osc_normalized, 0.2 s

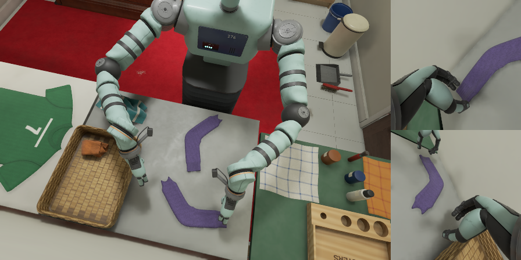R 650 -177 109, -1 0 -100, 87 49 -1, 34, tips 13 16 105, 18 63 105, 3 63 105. L 708 134 62, 0 1 -100, -100 0 0, 36, tips 13 -15 104, 17 -64 105, 3 -63 106. Base. Camera 798 -2 883, -42 -3 -91, -20 98 6

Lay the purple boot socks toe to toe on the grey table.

[0.037, 0.232, -0.092, 0.008, 0.011, 0.199, 0.16, 0.000, 0.000, 0.000, 0.000, 0.000, 0.000, 0.000, 0.000, 0.000, 0.091, 0.060, -0.039, -0.007, -0.001, 0.014, 0.10, 0.000, 0.000, 0.000, 0.000, 0.000, 0.000, 0.000, 0.000, 0.000, 0.000, 0.000, 0.000]
